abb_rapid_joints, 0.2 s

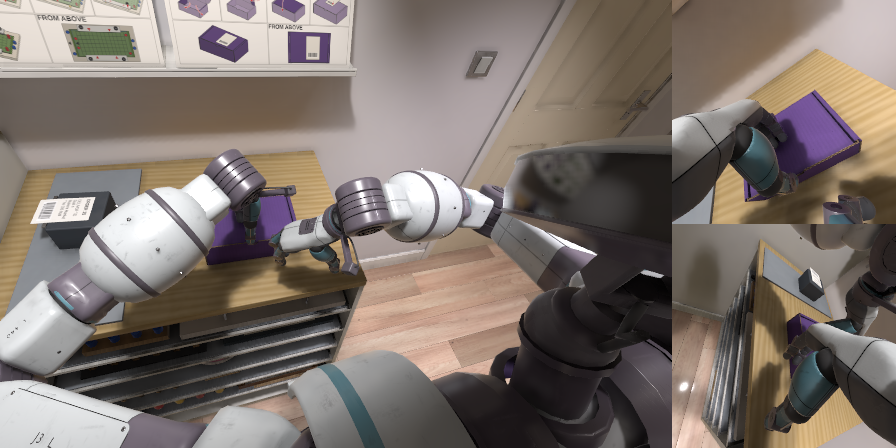R joints 87 24 -71 132 48 -95 33, 492 97 993, 10 -23 -97, 54 83 -14, 100, tips 21 -2 153, 30 118 155, 6 119 155. L joints 78 56 -55 125 50 -87 56, 639 204 976, -11 0 -99, -99 5 11, 59, tips 21 -19 153, 30 -100 154, 6 -97 154. Torso joints 467. Base. Camera 80 272 1630, 59 -32 -74, -33 -93 14
T_ROB_R: MoveAbsJ [87.3,23.8,-71.1,131.7,47.9,-95.2,33.0], vmax, fine, tool0;
T_ROB_R: g_MoveTo 100.3;
T_ROB_R: Set_thumb [21.1,-2.3,153.0];
T_ROB_R: Set_index [29.6,118.4,154.9];
T_ROB_R: Set_middle [5.8,118.6,154.6];
T_ROB_L: MoveAbsJ [77.8,55.9,-55.0,124.7,50.1,-86.5,55.9], vmax, fine, tool0;
T_ROB_L: g_MoveTo 59.3;
T_ROB_L: Set_thumb [21.5,-18.9,152.9];
T_ROB_L: Set_index [29.7,-100.3,154.3];
T_ROB_L: Set_middle [5.9,-96.9,154.1];
Set_torso [467.5];
Set_base [0.0,0.0,0.0];

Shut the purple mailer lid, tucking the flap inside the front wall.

T_ROB_R: MoveAbsJ [87.4,23.6,-71.0,131.5,48.1,-95.3,32.8], vmax, fine, tool0;
T_ROB_R: g_MoveTo 100.8;
T_ROB_R: Set_thumb [20.9,-2.5,153.4];
T_ROB_R: Set_index [29.6,118.6,154.9];
T_ROB_R: Set_middle [5.7,118.4,154.6];
T_ROB_L: MoveAbsJ [77.8,55.3,-55.7,123.6,51.0,-87.4,55.2], vmax, fine, tool0;
T_ROB_L: g_MoveTo 58.2;
T_ROB_L: Set_thumb [21.6,-18.8,152.9];
T_ROB_L: Set_index [30.7,-97.6,155.2];
T_ROB_L: Set_middle [6.0,-97.4,154.4];
Set_base [-0.1,0.0,0.0];
